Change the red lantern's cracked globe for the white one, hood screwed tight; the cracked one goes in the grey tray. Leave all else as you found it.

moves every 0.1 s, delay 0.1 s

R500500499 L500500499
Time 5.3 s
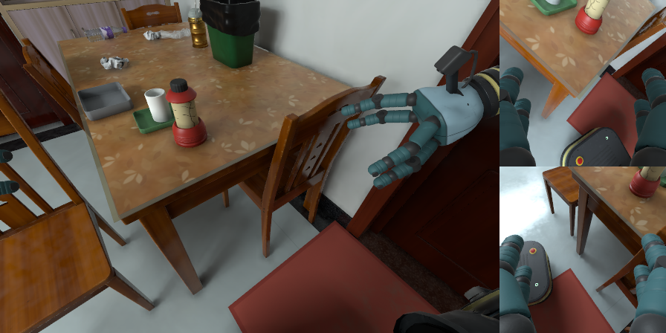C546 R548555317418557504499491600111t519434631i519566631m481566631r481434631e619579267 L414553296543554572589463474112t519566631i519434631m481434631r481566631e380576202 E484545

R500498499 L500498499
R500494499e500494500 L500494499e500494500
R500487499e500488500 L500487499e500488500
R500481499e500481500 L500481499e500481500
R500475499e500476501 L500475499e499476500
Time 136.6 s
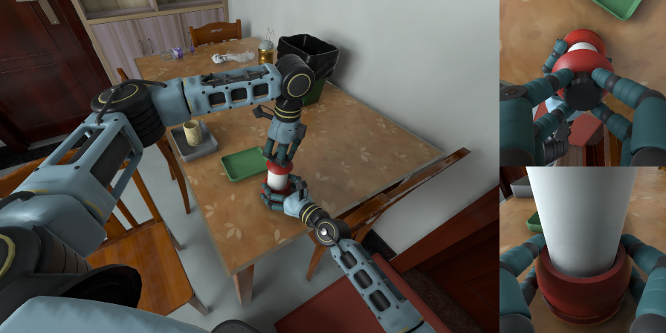C548 R522637351448524582584500554066t520460631i519542631m481550631r481450631e578612235 L522605351500600499560501580016t519516629i519484629m481486629r481515629e450556328 E526548

Ri510452485m512445486r512556484 L499499500501533500500i502541470m502537474r502461472
Ri510452485m512445486r512556484 L499499499501541500500i502541470m502537474r502461472
Ri510453485m512445486r512556484 L500499499500530499500i502541470m502537474r502461472
Ri510453485m512445486r512556484 Li502541470m502537474r502461472
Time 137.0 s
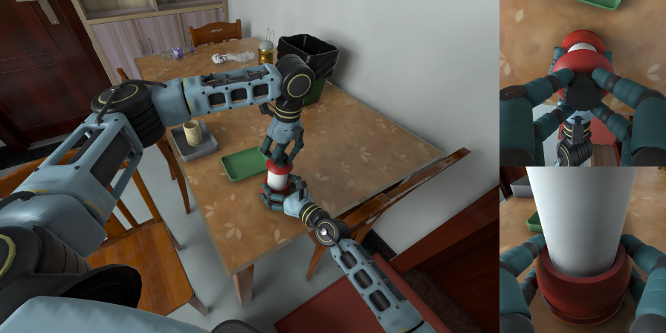C548 R522637351448524582584500554066t520460631i519542631m481550631r481450631e578612235 L522605351500600500583500557016t519516629i519484629m481486629r481515629e450556328 E526548

Ri510453485m512445486r512556484 Li502541470m502537474r502461472
Ri510452485m512445486r512556484 Li502541470m502537474r502461472
Ri510452485m512445486r512556484 Li502541470m502537474r502461471
Ri510452485m512445486r512556484 Lt499487495i502524489m502521490r502478489
Ri510452485m512445486r512556484 Lt501500500i500500501m500501500r500500501
Ri510452485m512445486r512556484 Lt500502500i500498500m500498500r500502500
Ri510452485m512445486r512556484 Lt500504500i500496500m500496500r500503500
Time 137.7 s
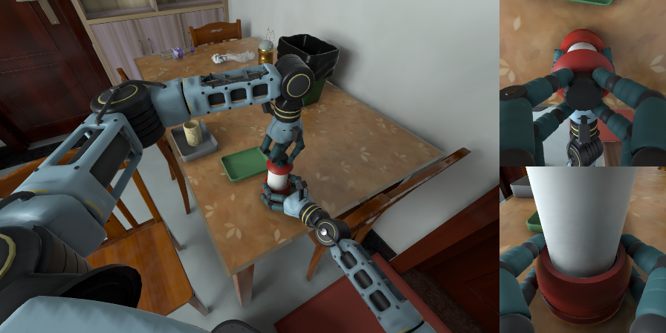C548 R522637351448524582584500554066t520460631i519542631m481550631r481450631e578612235 L522605351500600499586500551018t519517629i519483630m481485630r481516630e449556328 E526548

Ri510452485m512445486r512556484 Lt499506500i500494500m500493500r500507500
Ri510452485m512445486r512556484 Lt499508501i500493501m500490501r500509501
Ri510452485m512445486r512556484 Lt499505501i500494501m500490501r500508501
Ri510452485m512445486r512556484 Li500497501m500495501r500504501
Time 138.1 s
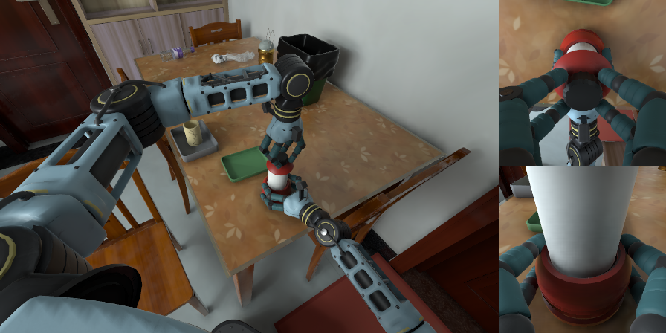C548 R523637351448524582584500554066t520460631i519542631m481550631r481450631e578612235 L522605351501600500586500551031t519524630i519477630m481478630r481523630e449556327 E526548

Ri510452485m512445486r512556484 L500499499500488500500
Ri510452485m512445486r512556484 L500499499500466501500e501498500
Ri510452485m512445486r512556484 L500499499500446501500t500500501m500501500
Ri510452485m512445486r512556484 L500500499500435501500
